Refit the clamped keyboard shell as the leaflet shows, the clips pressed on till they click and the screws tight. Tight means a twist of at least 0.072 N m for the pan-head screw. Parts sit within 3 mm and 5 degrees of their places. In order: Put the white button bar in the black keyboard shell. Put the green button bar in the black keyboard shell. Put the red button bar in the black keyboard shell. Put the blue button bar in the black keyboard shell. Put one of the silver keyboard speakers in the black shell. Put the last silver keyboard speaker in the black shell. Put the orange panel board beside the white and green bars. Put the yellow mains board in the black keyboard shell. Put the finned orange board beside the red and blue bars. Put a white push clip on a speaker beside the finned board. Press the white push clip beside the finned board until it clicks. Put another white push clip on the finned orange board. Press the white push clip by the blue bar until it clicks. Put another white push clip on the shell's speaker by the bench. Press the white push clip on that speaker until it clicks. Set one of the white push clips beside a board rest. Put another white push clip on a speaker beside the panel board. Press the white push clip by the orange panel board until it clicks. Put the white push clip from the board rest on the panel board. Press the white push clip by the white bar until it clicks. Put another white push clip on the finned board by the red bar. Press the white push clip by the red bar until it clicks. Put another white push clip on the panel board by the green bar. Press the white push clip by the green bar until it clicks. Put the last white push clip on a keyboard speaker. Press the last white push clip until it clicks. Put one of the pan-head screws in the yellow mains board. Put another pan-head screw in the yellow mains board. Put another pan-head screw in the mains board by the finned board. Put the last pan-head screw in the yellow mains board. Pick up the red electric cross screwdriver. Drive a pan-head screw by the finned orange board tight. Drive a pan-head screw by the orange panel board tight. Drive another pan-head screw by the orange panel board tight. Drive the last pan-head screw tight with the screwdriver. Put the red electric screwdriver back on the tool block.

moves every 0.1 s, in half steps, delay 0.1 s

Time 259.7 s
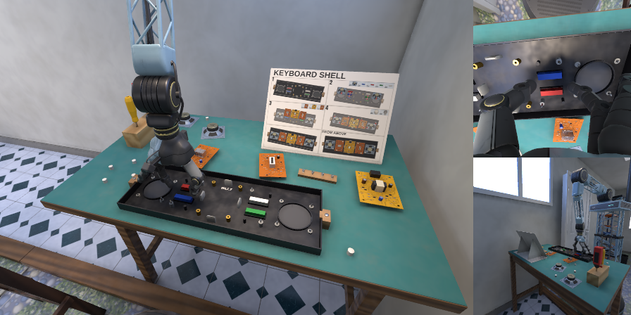C537 R451615379500600500409500542060t500457676i530623658m500541678r470623658e451434408

R490470596i500501499r500501499
R493476603500502500500
R494480604499504502500
R496484606500504500500
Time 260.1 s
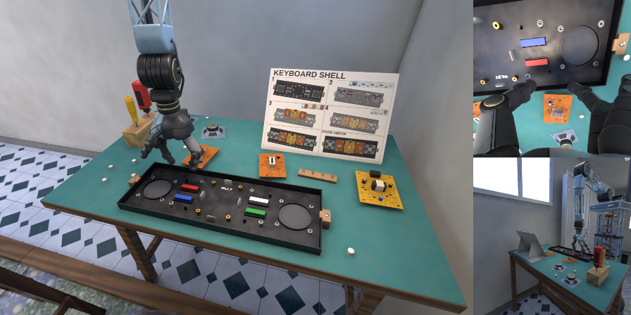C537 R449609400500600500410500544060t500457676i530624657m500541678r470624657e447425408

R496486606500504500500
R494488604500504500500
R494490604502504501500
R497492604502504501500
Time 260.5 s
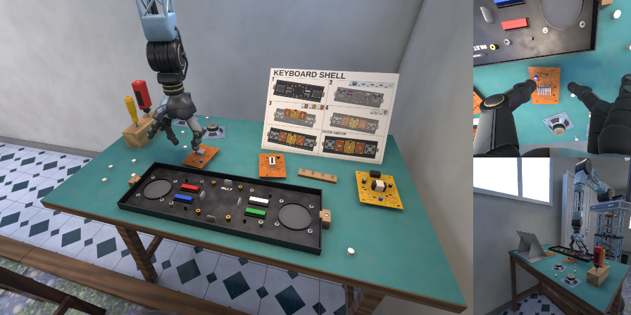C537 R448607424500600500412500547060t500457676i530624657m500541678r470624657e444423408

R498492605500504500500
R496492606501504498500
R493494606503504500500e480520512
R494494604502504501500
